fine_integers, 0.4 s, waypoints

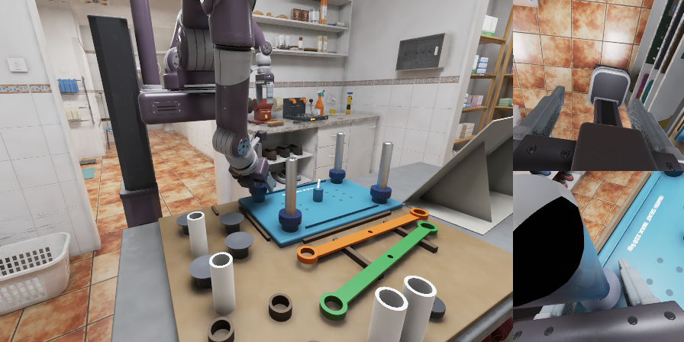R 177 -295 924, 52 45 -72, 65 -76 0, 56. L 437 180 1137, 0 0 -100, 0 -100 0, 94. Base. Camera -108 -884 1192, 40 86 -32, 90 -43 -2
17727,-29476,92389,-25316,-9303,-10125,5636,43741,18019,113702,-31410,2,9,9400,0,0,0

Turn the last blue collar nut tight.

15800,-30343,92381,-24859,-10129,-9968,5586,43868,17935,113666,-31418,1,15,9400,32,-26,5
